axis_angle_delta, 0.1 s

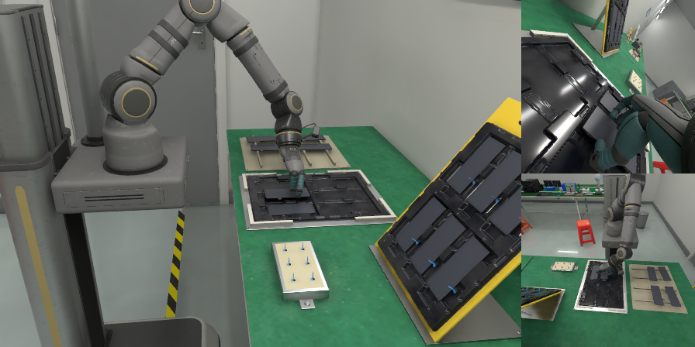R 439 -55 9, 0 0 -100, -4 -100 0, 27, tips 13 13 91, 14 66 92, 6 38 53. Base. Camera 242 -985 497, 11 90 -42, 99 -11 1

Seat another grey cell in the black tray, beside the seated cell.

position: 0.0 0.0 -0.6; rotation: 0.34 -0.43 -0.84 0.3; gripper: 1.2; thumb: 0.0 0.9 -0.2; index: 0.1 -1.0 -0.3; middle: 0.0 0.0 0.0
base: 0.0 0.0 0.0
